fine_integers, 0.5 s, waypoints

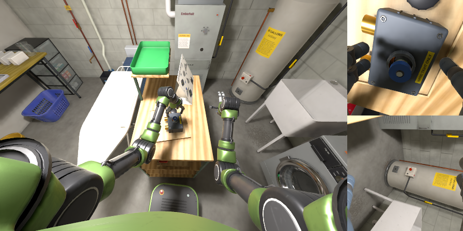R 705 -259 192, 88 -5 -48, 48 4 87, 126, tips 0 -75 146, 12 74 147, -12 74 147. L 629 54 118, -2 6 -100, 38 -92 -6, 88, tips 0 53 146, 12 -52 147, -12 -52 147. Base. Camera 106 7 827, 58 6 -81, 11 -99 0
70450,-25915,19155,15468,15609,8649,12610,0,-7487,14558,1151,7370,14671,-1152,7370,14671,62948,5420,11842,-30205,-5891,146,8823,0,5335,14591,1151,-5192,14700,-1152,-5203,14667,0,0,0

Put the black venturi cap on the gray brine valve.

70521,-25891,19116,15468,15613,8647,12610,0,-7483,14560,1152,7361,14675,-1152,7361,14675,71373,7025,7750,-28988,-5931,510,8856,0,5311,14584,1152,-5190,14692,-1151,-5165,14660,-63,10,0
